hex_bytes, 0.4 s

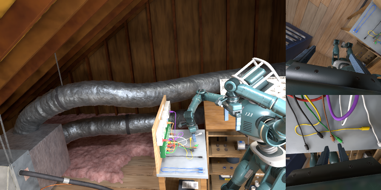R 292 957 1633, 15 99 -1, 3 1 100, 28. L 399 590 1133, 0 100 0, -14 0 99, 110. Base. Camera 1038, -4 32 95, 99 11 0

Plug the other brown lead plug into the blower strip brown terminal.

83E7EA9267E26B77ABBDA800800800800800800000800800800
